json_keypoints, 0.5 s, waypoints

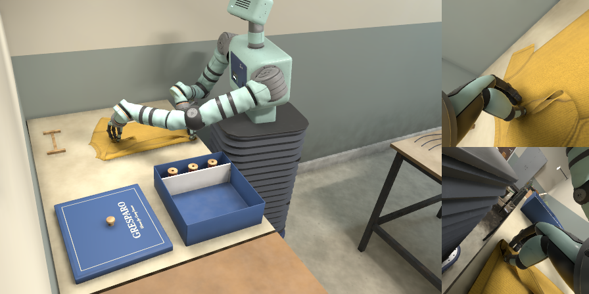R 297 -8 21, -2 14 -99, -11 98 14, 16, tips 12 25 104, 18 53 105, 3 53 105. L 616 -48 24, 0 0 -100, -48 88 0, 13, tips 13 -27 105, 17 -52 105, 3 -52 105. Base. Camera 700 1380 923, -31 -78 -55, -94 32 8
{"right": {"points": [299.2, -24.6, 140.2, 299.2, -26.0, 18.9, 295.3, 9.2, 23.8], "thumb": [12.2, 24.9, 104.4], "index": [17.8, 53.1, 105.1], "middle": [3.4, 53.4, 104.8]}, "left": {"points": [616.1, -47.9, 144.1, 608.5, -33.3, 24.1, 624.2, -62.2, 24.1], "thumb": [12.6, -26.6, 104.6], "index": [17.4, -51.9, 105.1], "middle": [2.8, -52.3, 105.2]}, "base": [0.0, 0.0, 0.000]}

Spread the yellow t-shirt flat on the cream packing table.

{"right": {"points": [300.7, -32.2, 157.9, 301.3, -39.3, 36.0, 296.3, 5.2, 41.7], "thumb": [12.1, 21.3, 104.2], "index": [17.8, 58.1, 105.1], "middle": [3.3, 58.7, 104.8]}, "left": {"points": [617.4, -53.8, 163.9, 606.6, -33.4, 43.9, 628.6, -74.0, 43.9], "thumb": [12.7, -19.6, 104.5], "index": [17.6, -58.6, 105.2], "middle": [3.2, -58.3, 105.3]}, "base": [0.2, 0.4, 0.000]}
